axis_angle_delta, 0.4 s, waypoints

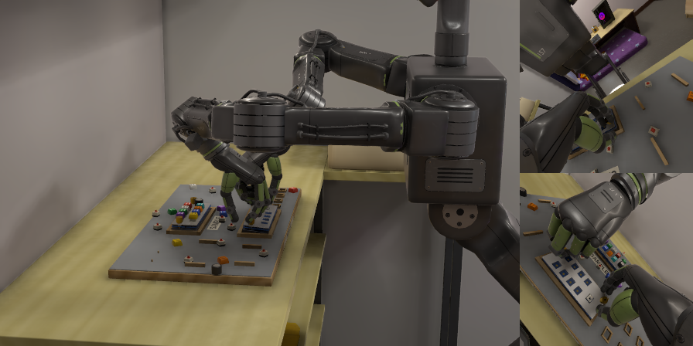R 404 -64 55, -1 0 -100, 95 31 -1, 24, tips 15 28 124, 23 65 124, 7 68 125, -10 40 62, -22 39 56. L 417 70 57, 0 1 -100, 100 5 0, 14, tips 15 -28 124, 25 -56 122, 5 -59 122, -10 -40 66, -22 -40 57. Base. Camera 173 1693 581, 13 -96 -26, -99 -13 0

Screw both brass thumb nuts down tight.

right position: -0.2 -0.2 -0.1; rotation: 0.01 0.01 1.00 36.0; gripper: 2.3; thumb: 0.0 0.3 0.0; index: 0.1 0.4 0.2; middle: 0.0 -0.3 0.0; ring: 0.0 0.0 0.3; little: 0.0 0.0 0.2
left position: -0.8 -0.4 -0.4; rotation: -0.52 0.76 -0.38 0.7; gripper: 3.5; thumb: 0.0 0.0 0.0; index: -0.2 -2.5 0.5; middle: 0.5 -1.9 0.5; ring: 0.0 0.0 0.0; little: 0.1 0.1 0.1
base: 0.0 0.0 0.0
